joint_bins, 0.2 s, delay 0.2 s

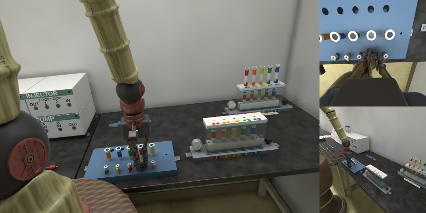R joints 40 5 48 110 1 17 -25, 325 -249 855, 0 0 -100, -28 -96 0, 11. Torso joints 257. Base. Camera -278 -142 1352, 86 -28 -43, -35 -93 -9

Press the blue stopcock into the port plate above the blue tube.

128 115 119 135 128 142 128 1 128 128 128 128
